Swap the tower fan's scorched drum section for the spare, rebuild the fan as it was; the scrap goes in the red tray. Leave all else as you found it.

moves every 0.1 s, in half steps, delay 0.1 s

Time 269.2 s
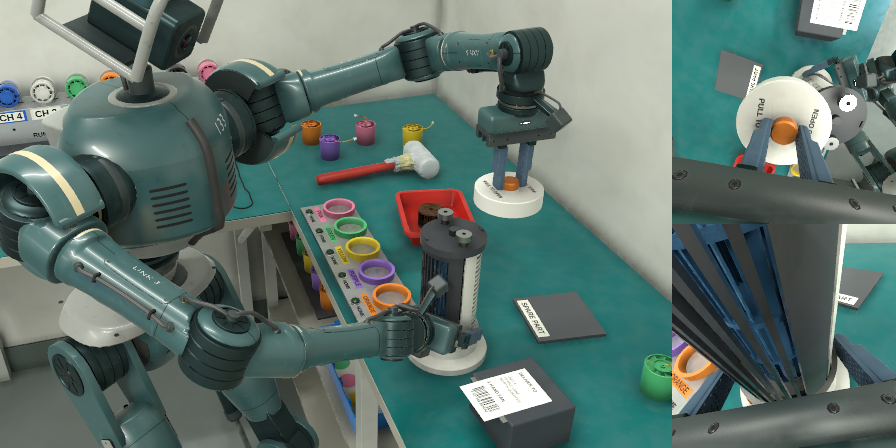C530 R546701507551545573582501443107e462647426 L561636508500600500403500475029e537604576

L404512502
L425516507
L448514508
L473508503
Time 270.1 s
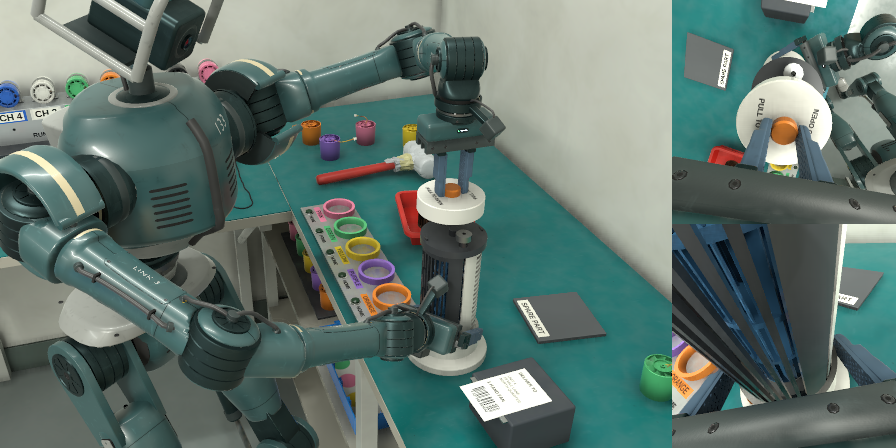C530 R546701507551545573582501443107e462647426 L543639509500600500403500475029e536606581

L506514480
L507518476
L505518479
L504522488
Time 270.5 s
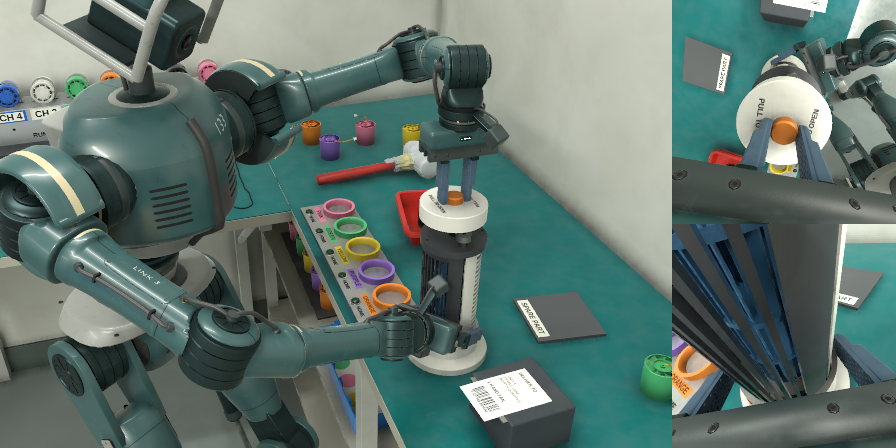C530 R546701507551545573582501443107e462647426 L544642505500600500403500475029e537606578

L502528497
L500530500
L500528500
L500528500
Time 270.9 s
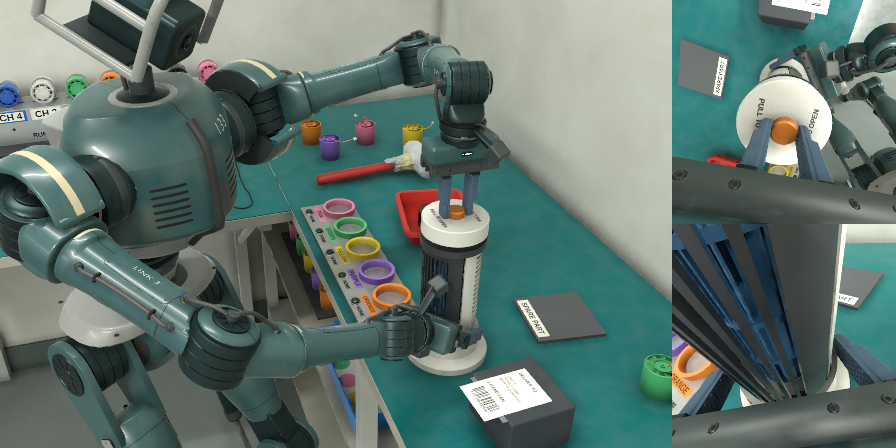C530 R546701507551545573582501443107e462647426 L544648504500600500403500475029e537609578

L500530500
L502540501
L502550501
L501550503
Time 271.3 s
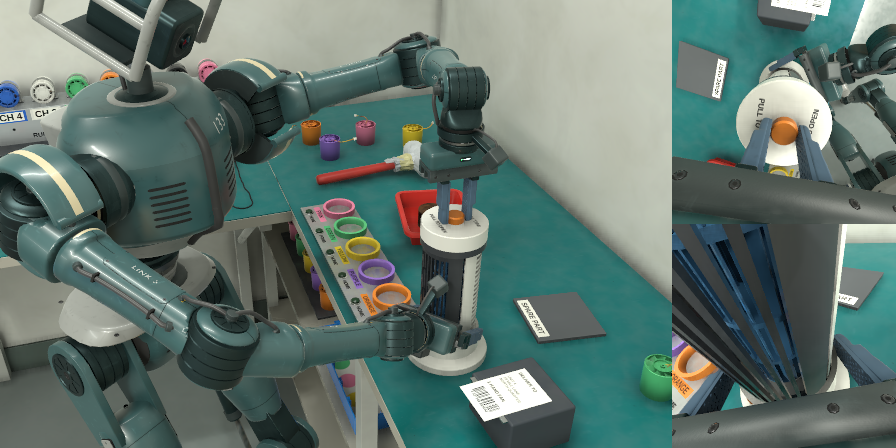C530 R546701507551545573582501443107e462647427 L544649504501600499403500475029e537609578

hold
hold
L502536501
L502522501e500498500
L502508501
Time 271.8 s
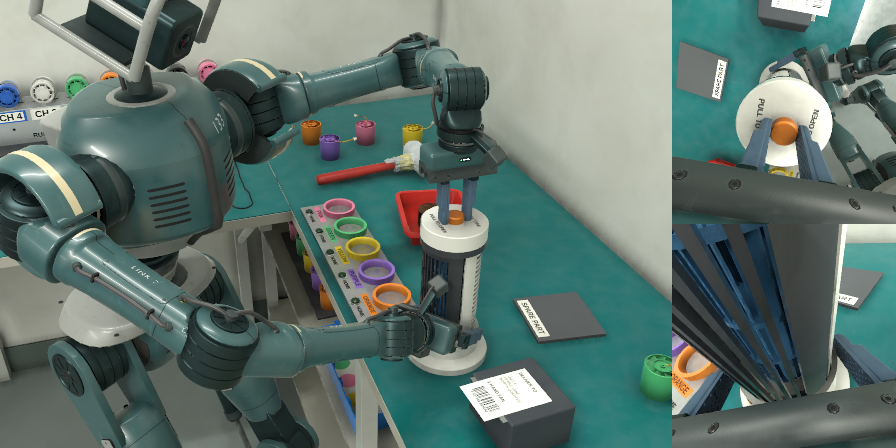C530 R546701507551545573582501443107e462647427 L544649504501600499403500475029e537609578

L502496501
L502494501
hold
hold
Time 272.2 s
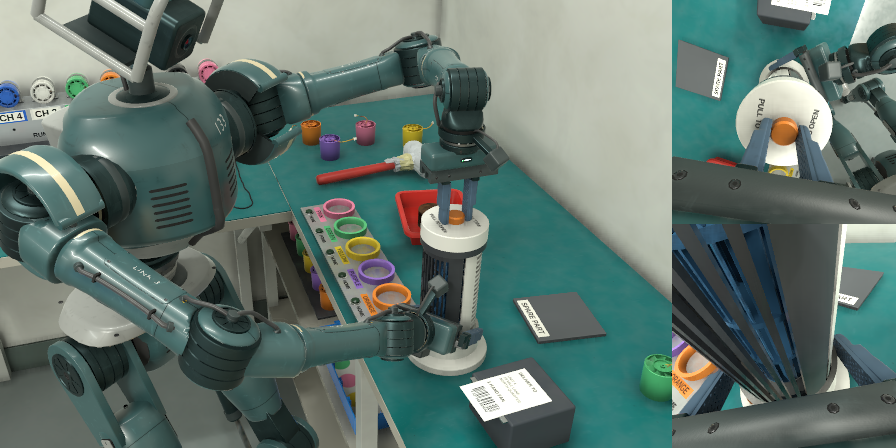C530 R546701507550546573582501443107e462646426 L544649504500600500403500475029e537608578

R501502498498502499510 L499494502502500501515
hold
R499502502500500500500
hold
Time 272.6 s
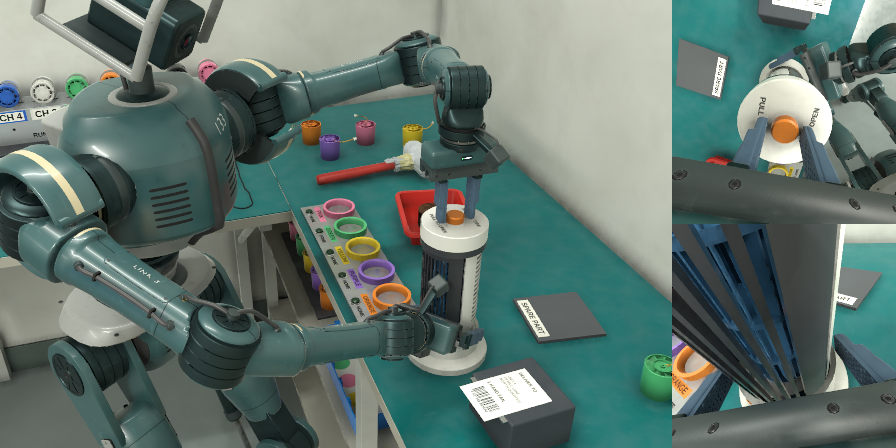C530 R546701507551546573582500442110e462646426 L544648504500600500403500475044e537608578

R498500499 L500498500
R495488494 L500480500
R491478489 L497458501
R487472484 L489446509
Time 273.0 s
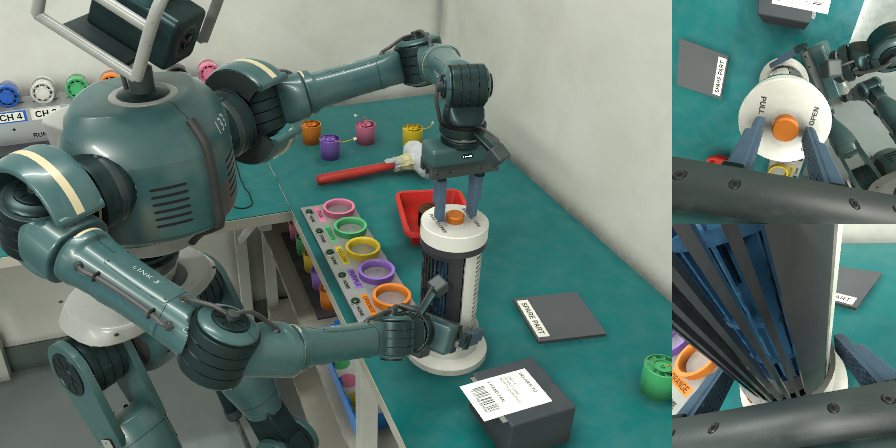C530 R545699506551546573582500443110e461644424 L544645504499600500403500475044e537606577

R485470483 L480442522
R486468481 L466432539e482468534
R483466476 L453424550500500500540e472454544
R472460459 L447420556500500500540e466452549
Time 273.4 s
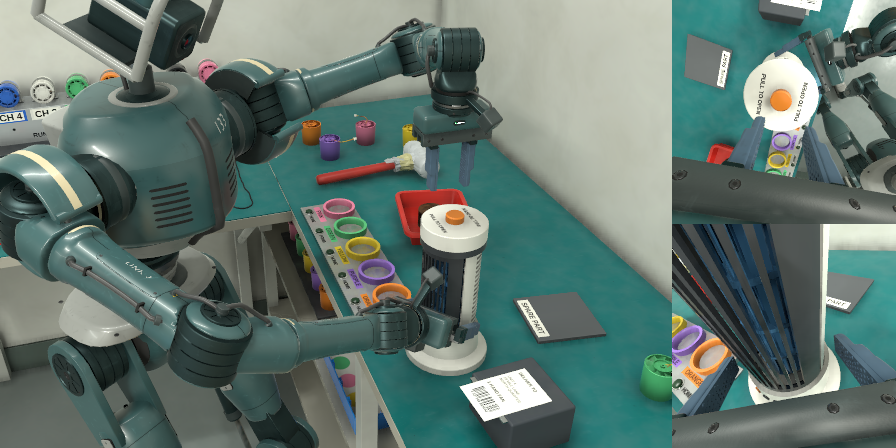C530 R542693502551546573582500443110e459637418 L539631510500600500403500475044e533599583

R461454444 L447420556499502502540e461450546
R453454434 L448422554499502502540e458452544
R450456432502500501500 L451426554500500500540e461462539
R452454435 L462444542502500501534e469472527
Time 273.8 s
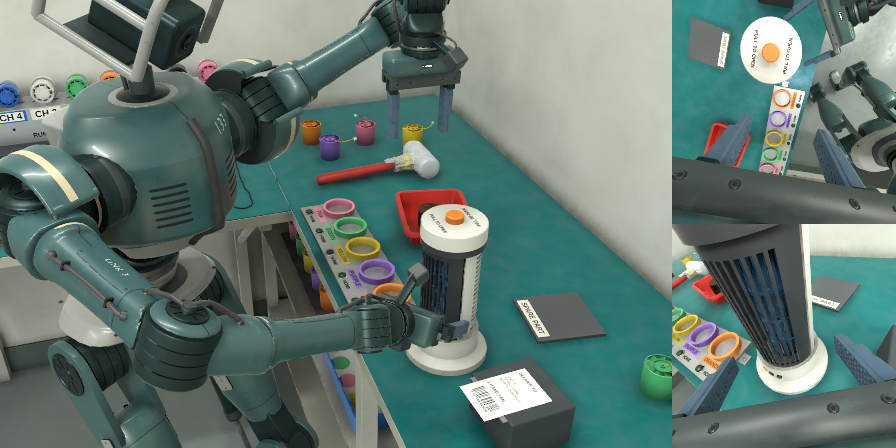C530 R534683489551546573582500443110e449628405 L527614523500600499403500475080e525590593

R460450441 L473462528e476476517
R471458458 L488480514
R480470472
R492486487500500500500
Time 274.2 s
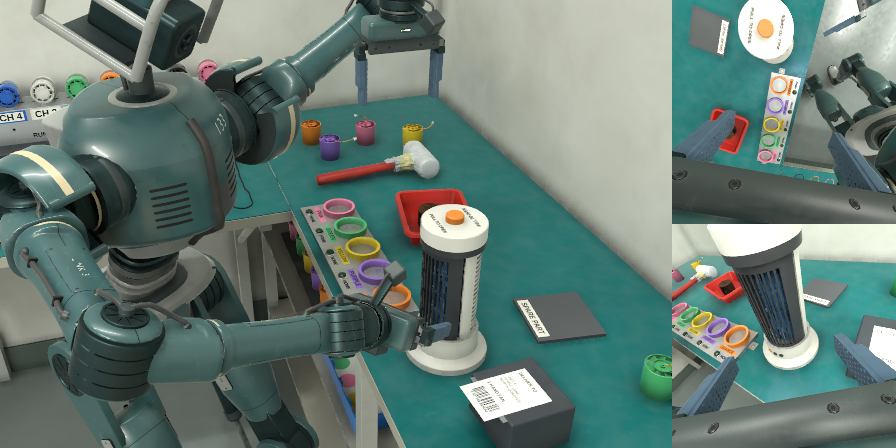C530 R526673478551546573582500443110e439622397 L522607528500600500403500475110e521587595

hold
hold
hold
R500500500
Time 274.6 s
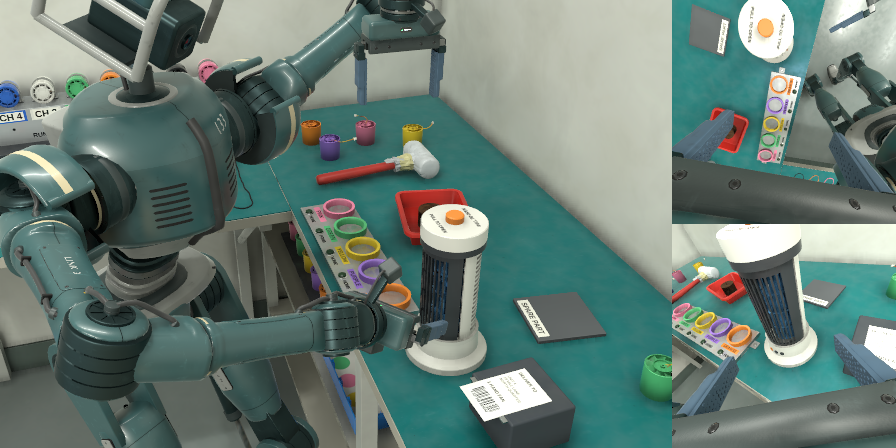C530 R525672477551546573582500442110e439621397 L523607528500600500403500475110e521587595

hold
hold
hold
hold
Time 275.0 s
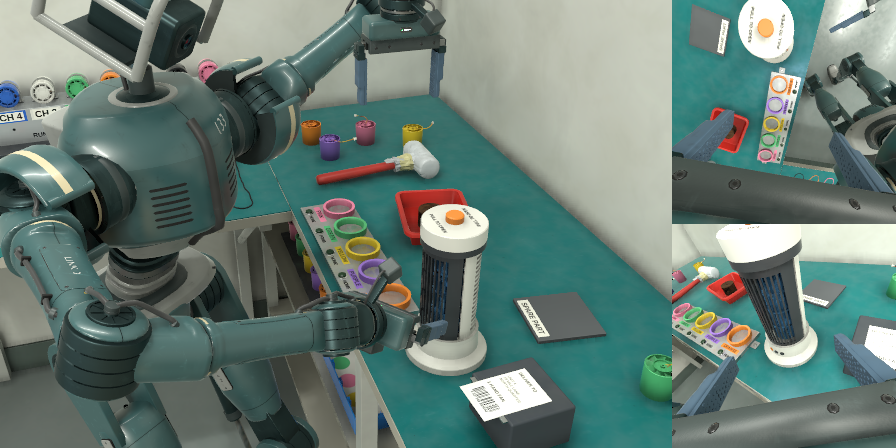C530 R525672477551546573582500443110e438621397 L523607528500600500403500475110e521587595

hold
hold
hold
hold
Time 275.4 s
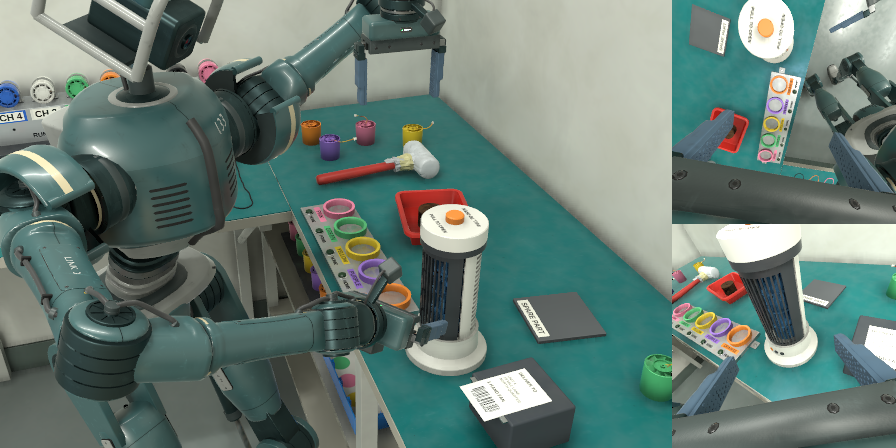C530 R525672477551546573582500443110e438621397 L523607528500600500403500475110e521587595

done
